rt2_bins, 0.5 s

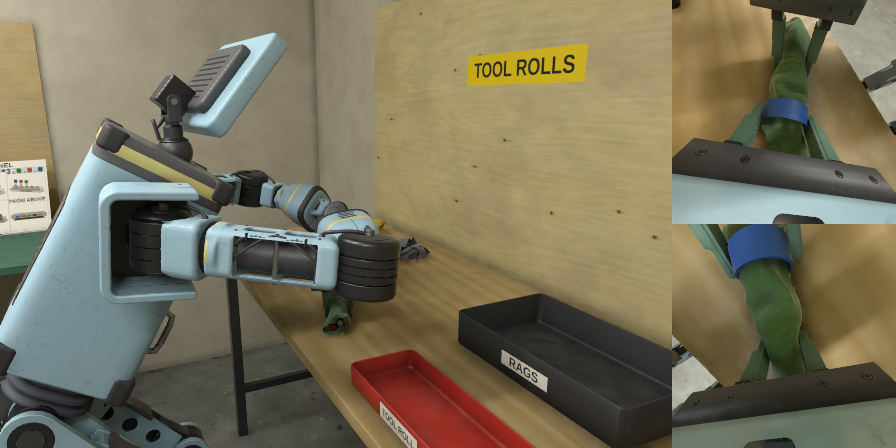R 450 -87 18, 12 24 -96, 89 -46 0, 38. L 495 2 33, -28 -66 -69, -88 46 -8, 57. Base. Camera 11 -1136 501, 37 90 -24, 92 -39 -2

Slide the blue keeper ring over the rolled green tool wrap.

0 128 128 128 128 128 128 168 125 121 128 142 157 129 136 128 128 128
